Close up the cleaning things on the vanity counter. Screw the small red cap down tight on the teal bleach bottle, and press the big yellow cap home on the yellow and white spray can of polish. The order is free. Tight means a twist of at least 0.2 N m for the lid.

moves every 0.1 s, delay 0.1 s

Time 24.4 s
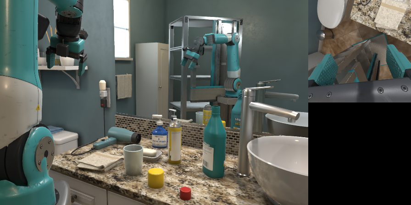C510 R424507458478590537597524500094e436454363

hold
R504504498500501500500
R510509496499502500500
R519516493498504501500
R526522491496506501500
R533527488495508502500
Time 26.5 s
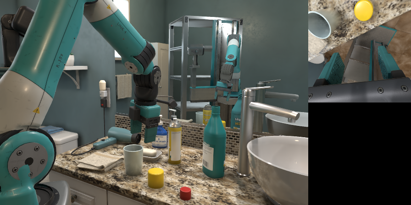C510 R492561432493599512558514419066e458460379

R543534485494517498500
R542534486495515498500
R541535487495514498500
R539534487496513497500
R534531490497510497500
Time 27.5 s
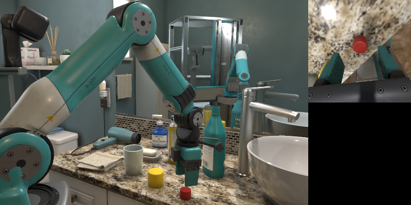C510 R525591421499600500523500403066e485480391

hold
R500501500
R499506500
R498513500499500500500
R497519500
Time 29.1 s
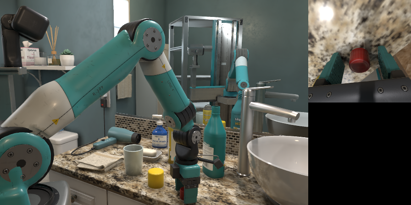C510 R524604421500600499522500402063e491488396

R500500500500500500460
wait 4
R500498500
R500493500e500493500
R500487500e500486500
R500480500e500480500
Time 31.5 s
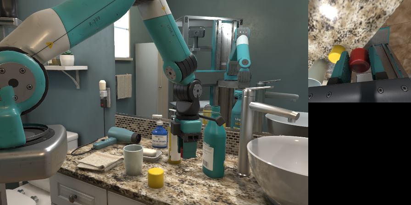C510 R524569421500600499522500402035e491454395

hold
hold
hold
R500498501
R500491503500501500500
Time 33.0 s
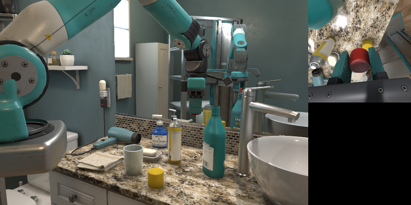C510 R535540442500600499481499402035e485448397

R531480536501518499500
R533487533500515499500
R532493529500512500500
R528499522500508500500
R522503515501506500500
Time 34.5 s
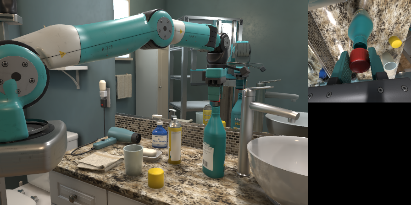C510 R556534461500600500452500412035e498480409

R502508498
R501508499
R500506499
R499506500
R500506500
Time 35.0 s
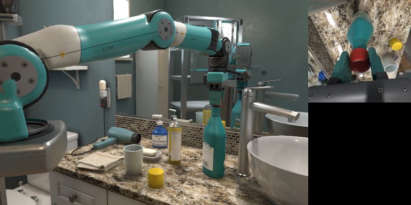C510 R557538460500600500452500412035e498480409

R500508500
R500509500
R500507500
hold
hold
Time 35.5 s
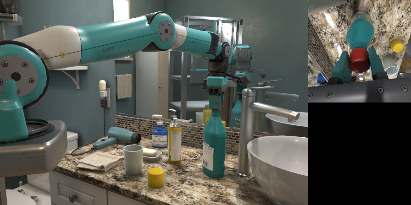C510 R557541460500600500452500412035e498481409

hold
R500504500
R500511500
R500515500500504500500
R500512500500512500500
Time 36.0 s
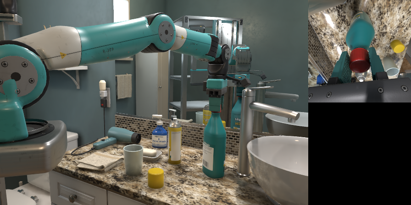C510 R556544461500600500452500413035e499482409

R500513500500522500500
R500515500499532500500
R500516500499540500500
R500517500499547500500
R500517500499550500500
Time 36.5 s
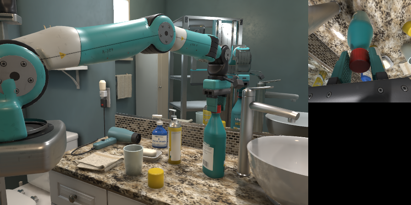C510 R556544460500600500415500447035e499483409

R500517500499553500500
R500517500499553500500
R500517500499552500500
R500517500500552500500
R500517500500552500500
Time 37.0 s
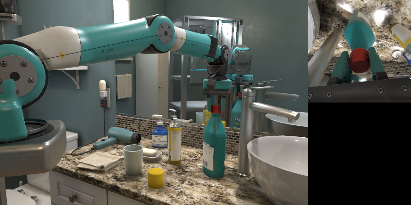C510 R556544461501600500406501534035e499483409

R501517500500554501500
R501517500499553501500
R500518499499552501500
R500517499500552501500
R500517499500552501500
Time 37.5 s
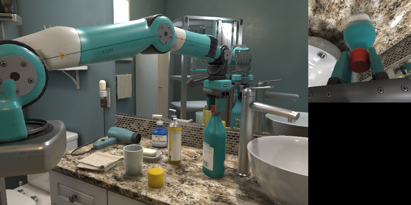C510 R556544461501600500472500596035e499483410

R500518500500552501500
R500518500500553501500
R500518499500552501500
R500518499500551501500
R501518499500552501500
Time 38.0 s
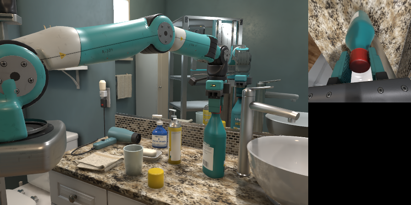C510 R556544461501600500559499581035e498483410

R501518499500548501500
R501518499500546501500
R500517499500543501500
R500518499500543501500
R500518499500542501500
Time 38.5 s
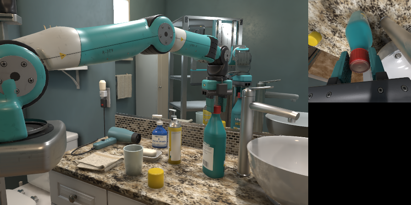C510 R556544461501600500599499513035e499483410

R501518499500541501500
R500518499500542501500
R500518499500541501500
R501501501500492500500
hold
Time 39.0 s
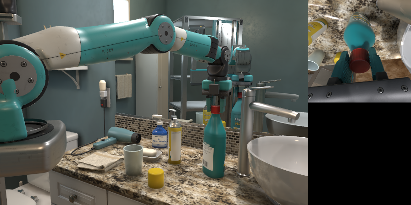C510 R557544461501600501586500449035e499483409

hold
R499501500
hold
R500501500500500501540
R500501500500500501540
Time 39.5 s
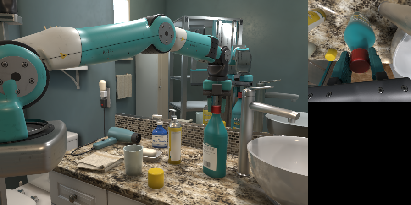C510 R557544461501600501595499470035e499483409

R500501500500500500540
R499500500500500500522
hold
R500500500
R500499499
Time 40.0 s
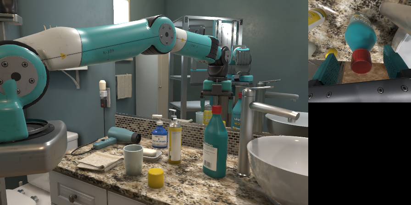C510 R557545461500600500596500470084e499483409

R500495495
R498492490
R494494480
R487501471
R479509463501500499500
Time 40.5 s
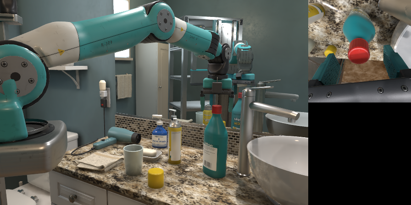C510 R555543455500600500595500470084e498476407

R472517461503501498500
R466524463507502497500
R463528469511502497500
R459531475514503496500
R457532481516504495500
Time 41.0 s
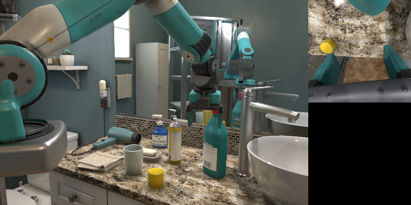C510 R539553438505599512595499468084e491454396

R457533487516504495500
R456534491516503495500
R456533496514503496500
R455535498511503497500
R458536502506502498500
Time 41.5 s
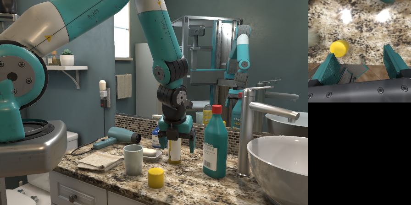C510 R517570433515592537592500462084e490451394

R462535505
R469531507
R477526507
R487520506
R493513505
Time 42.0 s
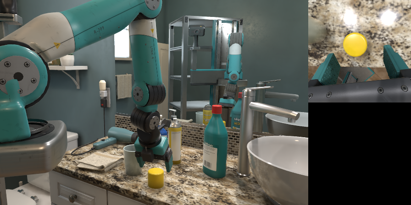C510 R501586436517590540592500461084e489463407

R498506503
hold
hold
R500500500
R500502501
R501507505501500500500
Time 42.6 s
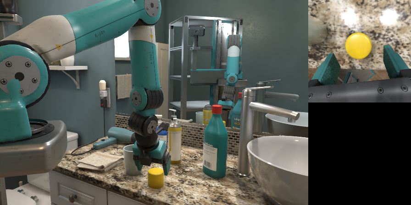C510 R500589437517590540592500461084e489466410

R503513509
R504518511
R504521511
R503520510
R503516508
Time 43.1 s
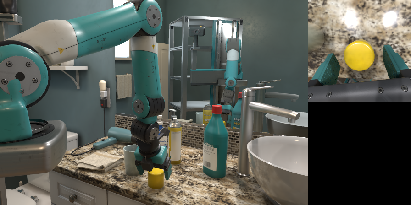C510 R501596441517590541592501461084e490473413

R502511505
R502507502
R501503501
hold
hold
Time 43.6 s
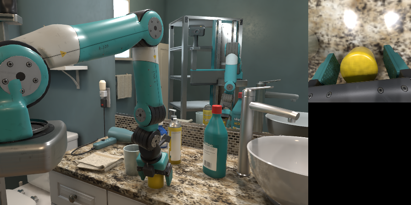C510 R502601443517590541592501461084e491479415

R500500500500500500464
hold
hold
hold
hold
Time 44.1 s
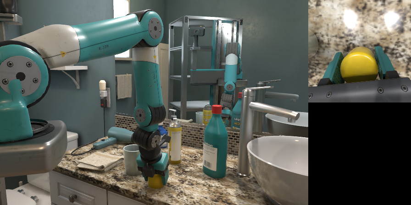C510 R502601444517590541592501461055e491479415

hold
hold
R500500500500500500493
R500500500500500500504
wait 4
R501492502
R502483504500499500500
R505473509500498500500
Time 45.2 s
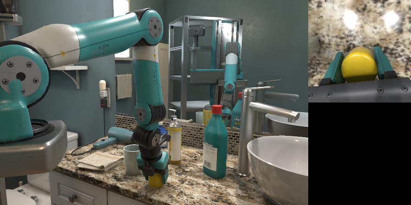C510 R503599444517590541592500461053e491478415

R508468514500497500500
R512462519500496500500
R513458523500495500500
R514456526500494500500
R514457527500493500500
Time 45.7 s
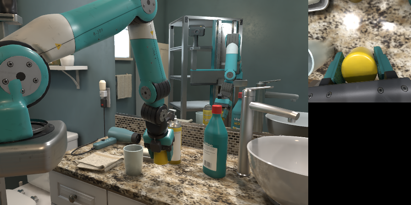C510 R508581453514590542594500467053e487464411

R515460527500493500500
R515459529500493500500
R515460531500494500500
R514462531501495500500
R514466532501496499500
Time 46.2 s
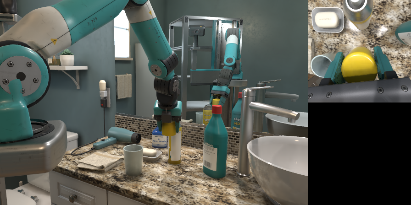C510 R515560467509590543598500479053e482455407

R512472530
R510481528
R508489522
R505496517
R503500510
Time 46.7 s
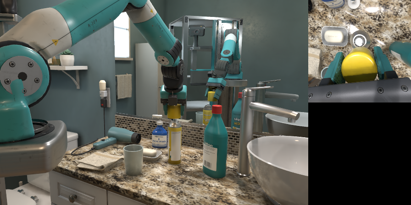C510 R521549481509590544598500481053e481456409

hold
hold
hold
hold
R500501504
R501503508
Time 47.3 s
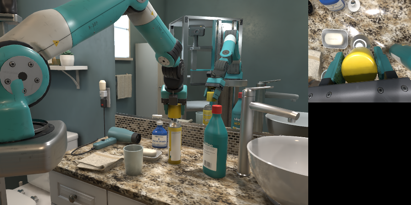C510 R521549483509589544598500481053e481458410

R502504512
R503504513
R502506511
R501510508
R501513505
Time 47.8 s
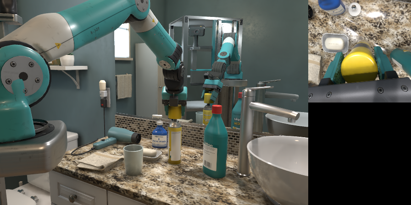C510 R522552488509590544598500481054e482462413

R500515503
R500515501500500500490
R500514500
R500513500
R500510500
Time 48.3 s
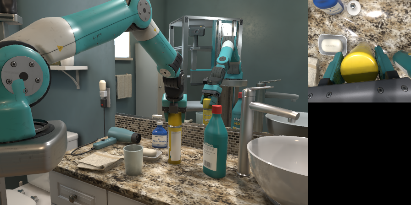C510 R523559489509590544598500481055e483468416

R500508500
R500510500
R500510500
hold
R500507500
R500503500
R500501500
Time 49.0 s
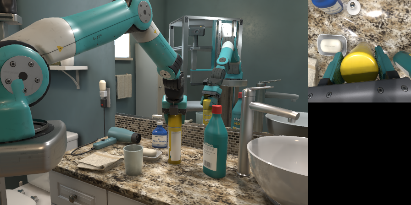C510 R523560489509590544598500481056e484469416

R500499500
R500498500
hold
hold
R500500500
R500501500500500500518
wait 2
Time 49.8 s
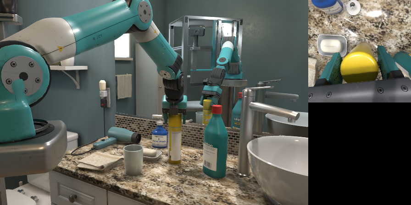C510 R523560489509590544598500481073e484469416

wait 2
R499495498
R499488497
R499478495
R499472493
R498464489
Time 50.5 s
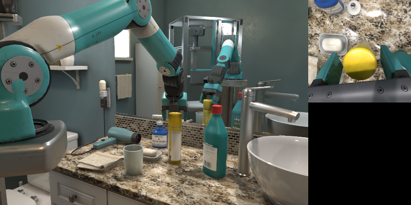C510 R522556488509590544598500481074e483465414

R497460486
R497462485
R497470487
R498479490
R499486494
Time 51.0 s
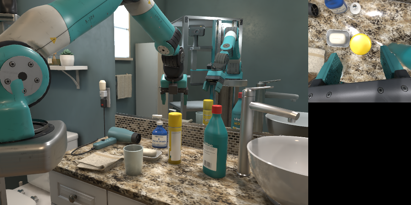C510 R521538482509589544598500481074e479451406

R500493497
hold
hold
R500499500
hold
hold
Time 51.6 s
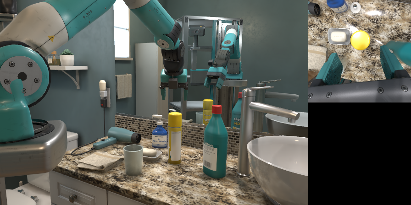C510 R521534480509590544598500481074e478449404

hold
hold
hold
hold
hold
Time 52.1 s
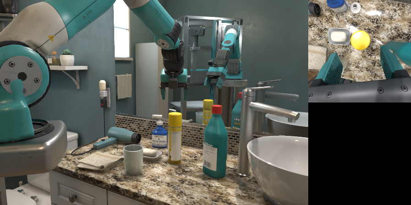C510 R521534480509590544598500481074e478449404

hold
hold
hold
hold
hold
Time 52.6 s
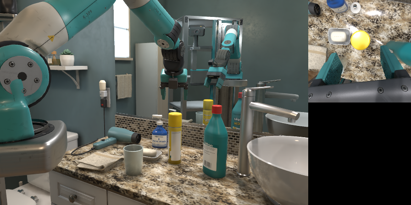C510 R521534480509590544598500481074e478449404

done
